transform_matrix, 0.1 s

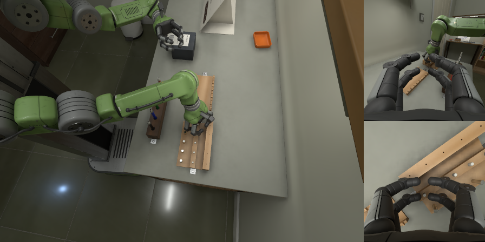R 596 -53 37, 27 -21 -94, -62 -78 0, 12, tips 18 -14 130, 18 14 131, -18 14 131, -18 -14 130. L 477 251 190, 49 -87 0, -87 -49 0, 18, tips 18 17 147, 18 -17 147, -18 -17 147, -18 17 146. Base. Camera 561 -295 716, -7 37 -93, 100 6 -5
right matrix: 0.738 -0.621 0.265 0.596 -0.584 -0.784 -0.211 -0.053 0.339 0.001 -0.941 0.037; gripper: 0.012; thumb: 0.018 -0.014 0.130; index: 0.018 0.014 0.131; middle: -0.018 0.014 0.131; ring: -0.018 -0.014 0.130
left matrix: 0.003 -0.869 0.495 0.477 0.003 -0.495 -0.869 0.251 1.000 0.005 0.001 0.190; gripper: 0.018; thumb: 0.018 0.017 0.147; index: 0.018 -0.017 0.147; middle: -0.018 -0.017 0.147; ring: -0.018 0.017 0.146
base: 0.000 0.000 0.000

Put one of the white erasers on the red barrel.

right matrix: 0.738 -0.620 0.266 0.596 -0.584 -0.784 -0.210 -0.052 0.339 0.000 -0.941 0.034; gripper: 0.013; index: 0.018 0.015 0.131; middle: -0.018 0.014 0.130
left matrix: 0.003 -0.869 0.495 0.477 0.004 -0.495 -0.869 0.251 1.000 0.005 0.002 0.189; gripper: 0.017; index: 0.018 -0.016 0.147
